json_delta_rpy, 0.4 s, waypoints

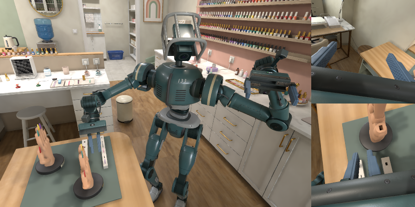R 561 -145 125, 40 44 -80, 74 -67 -1, 18. L 378 423 444, 97 11 -23, 10 -99 -2, 110. Base. Camera 957 333 652, -79 -40 -46, -47 88 3

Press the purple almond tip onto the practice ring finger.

{"right": {"position": {"x": -32.7, "y": 8.3, "z": -52.4}, "rotation": {"roll": 0.2, "pitch": -0.5, "yaw": 0.0}}, "left": {"position": {"x": -0.1, "y": -0.1, "z": 0.0}}}
